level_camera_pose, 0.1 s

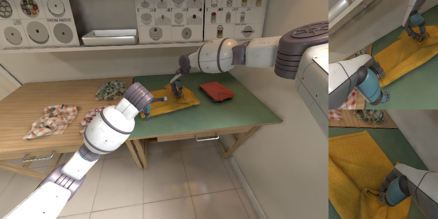R 107 511 656, 25 92 -29, -61 39 69, 5, tips 22 45 153, 30 70 155, 6 71 154. L -108 480 434, 1 100 0, 31 0 -95, 52, tips 21 -22 153, 30 -94 154, 6 -94 155. Base. Head -9 46. Camera 1321, 0 72 70, 100 0 0
R527628414525592471439539569005t500500500i500500500m500500500 L473620358501600500531500405052t500500500i500500500m500500500 B500500500 E500500

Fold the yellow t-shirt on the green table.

R526627415525592471439538569009t500497500i500503500m500502500 E499500
